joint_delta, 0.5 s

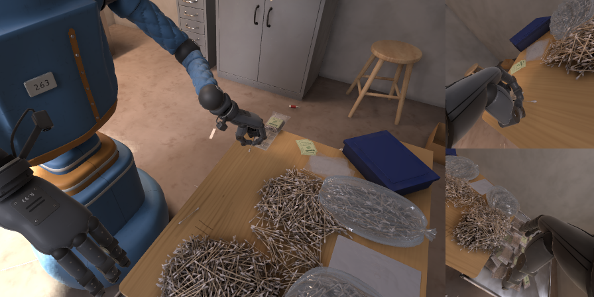R joints 72 59 -53 127 50 -87 58, 549 -261 261, 0 0 -100, 100 0 0, 96, tips 17 -13 122, 29 106 123, 6 107 125, -18 107 121. L joints 37 36 -46 105 -2 -90 90, 575 288 39, 13 2 -99, -71 -70 -11, 0, tips 17 -39 107, 24 -50 109, 6 -44 69, -13 -41 60. Torso joints 181. Camera 821 -329 656, -36 62 -70, 87 50 0

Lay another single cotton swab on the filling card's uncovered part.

L453630526462550735451500t501498499i500503498m500500501r500500500
